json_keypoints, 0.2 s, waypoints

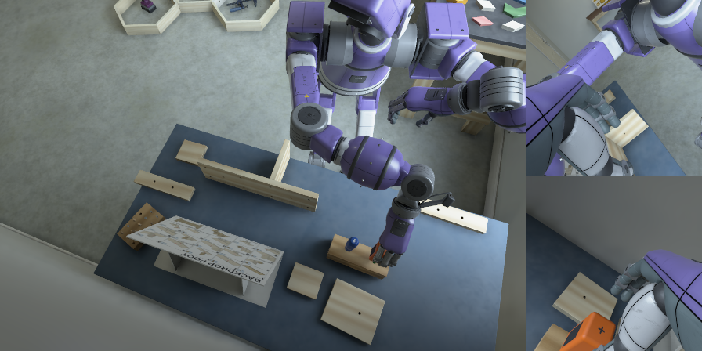R 619 87 263, 2 0 -100, 96 -28 2, 70, tips 15 5 125, 21 89 125, 4 89 125, -12 90 122. L 334 91 451, -2 -10 -99, 35 93 -10, 44, tips 15 -17 125, 21 -76 126, 4 -76 125, -13 -77 122. Base. Camera 850 -156 1194, -40 -12 -91, -12 99 -8
{"right": {"points": [617.1, 86.5, 383.3, 576.0, 99.1, 262.6, 662.2, 74.3, 264.0], "thumb": [15.4, 4.5, 124.5], "index": [21.3, 89.2, 125.3], "middle": [4.2, 89.3, 125.0], "ring": [-12.3, 89.9, 121.5]}, "left": {"points": [336.5, 103.1, 570.7, 345.3, 120.8, 448.0, 322.7, 61.1, 454.6], "thumb": [14.6, -17.1, 124.8], "index": [20.8, -76.1, 125.5], "middle": [4.0, -76.5, 125.5], "ring": [-12.6, -77.0, 121.9]}, "base": [0.0, 0.0, 0.000]}

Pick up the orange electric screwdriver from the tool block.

{"right": {"points": [617.0, 86.3, 380.8, 576.0, 98.9, 260.1, 662.2, 74.3, 261.5], "thumb": [15.4, 4.6, 124.5], "index": [21.3, 89.4, 125.3], "middle": [4.3, 89.5, 125.1], "ring": [-12.3, 90.1, 121.5]}, "left": {"points": [336.5, 103.4, 570.9, 345.2, 120.9, 448.3, 322.7, 61.7, 454.7], "thumb": [14.5, -17.2, 124.8], "index": [20.8, -76.4, 125.9], "middle": [4.0, -76.2, 125.4], "ring": [-12.6, -77.1, 121.9]}, "base": [0.0, 0.1, 0.000]}
